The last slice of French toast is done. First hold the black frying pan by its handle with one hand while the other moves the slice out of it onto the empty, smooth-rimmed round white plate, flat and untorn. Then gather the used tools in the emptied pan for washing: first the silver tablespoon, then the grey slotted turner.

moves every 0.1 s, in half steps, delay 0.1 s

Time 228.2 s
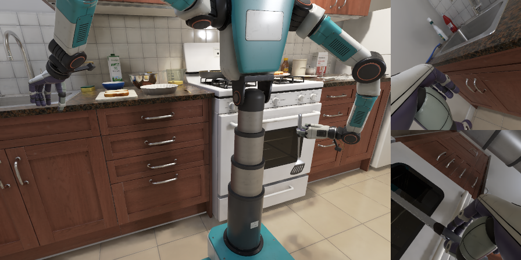C519 R641593510472508596404500472014t516532622i525561623m508561623r492529564l483531557e665510453 L377531423478597509590524464050t515485622i521420623m504420622r488419619l472418606e462446365

Re516488538
Re514490538
Re512492538
Re510494538
Re506496536
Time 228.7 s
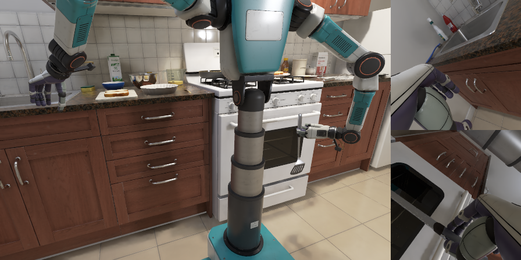C519 R641593510472508596404500472014t516532622i525561623m508561623r492529564l483531557e669507463 L377531423478597509590524464050t515485622i521420623m504420622r488419619l472418606e462446365

Re504496536
Re504498536
Re502500536
Re500500534
Re498500532
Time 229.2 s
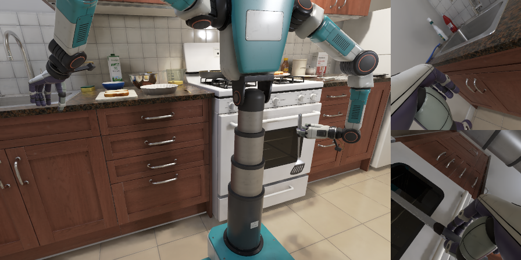C519 R641593510472508596404500472014t516532622i525561623m508561623r492529564l483531557e670506473 L377531423478597509590524464050t515485622i521420623m504420622r488419619l472418606e462446365

Re498502532
Re496502532
Re494504530
Re494504530
Re492506530 L500500500
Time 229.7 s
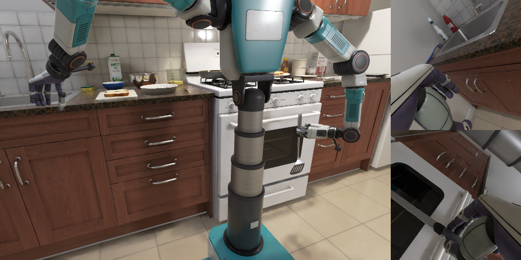C519 R641593510472508596404500472014t516532622i525561623m508561623r492529564l483531557e668507483 L378531422478597509590524464050t515485622i521420623m504420622r488419619l472418606e463446365

Re490506528 L500500504
Rt503524490i498491498m498485493e490506526
Re488508526
Re488508528
R500488502e496498528
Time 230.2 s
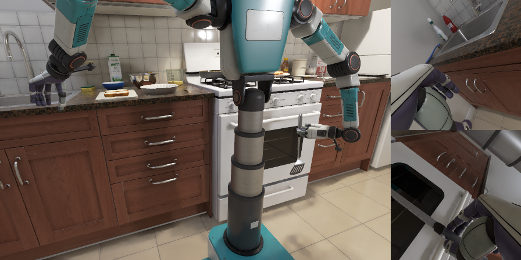C519 R641593510472508596404500472014t517532622i524561623m507561623r492529564l483531557e665509491 L378531423478597509590524464050t515485622i521420623m504420622r488419619l472418606e463446365

R502462506500494500500e516468530
R506436512502490500500e532438532
R506414518502486502500e538418534
R506402520502482504500
R508398520502482502500 L498500500
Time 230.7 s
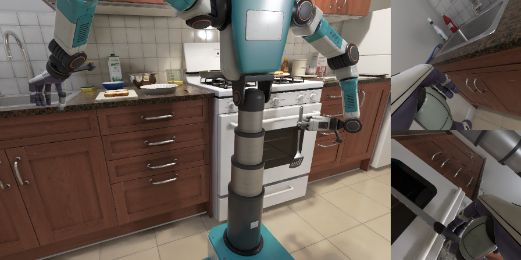C519 R641578513465507593406500465014t517532622i524561623m507561623r492529564l483531557e672492499 L378531422478597509590524464050t515485622i521420623m504420622r488419619l472418606e463446365

R506396520504482502500
R506396522504482504500
R506398522504482504500
R508398520504482502500
R506396520504482502500
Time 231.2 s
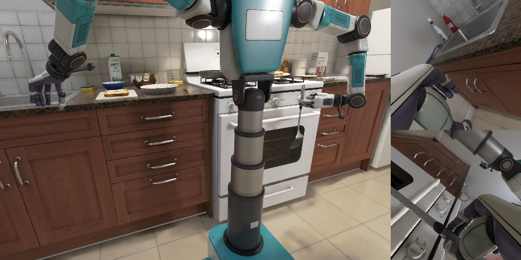C519 R642553518451505587413499451014t517532622i524561623m507561623r492529564l483531557e679469501 L377531423478597509590524464050t515485622i521420623m504420622r488419619l472418606e462446365

R506398520502482504500
R504398520502484504500
R500398518502484502500e496410466
R496396516504486502500
R494396512504486502500t501524490m498487494
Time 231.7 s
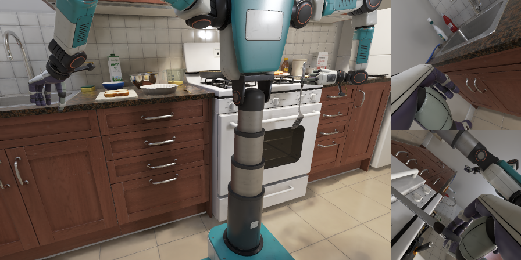C519 R643525523438503579421498438014t517532622i524561623m507561623r492529564l483531557e679442495 L377531423478597509590524464050t515485622i521420623m504420622r488419619l472418606e462446365

R492396512502488502500
R488398514500488502500
R484398512500488502500
R482398510502490502500
R482398510502492500500
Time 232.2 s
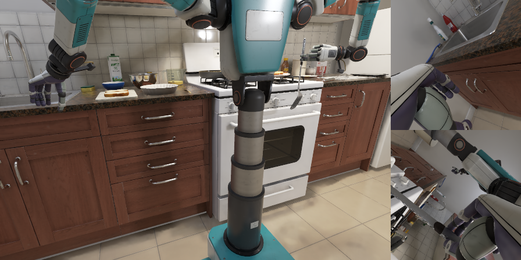C519 R640496526430501571429498430014t517532622i524561623m506561623r492529564l483531557e673419486 L377531422478597509590524464050t515485622i521420623m504420622r488419619l472418606e463446365

R480398508500490502500
R480398508500490502500
R480398508502492502500e462448456
R478400512502494500500t500524490e475468430
R472404520e489490418
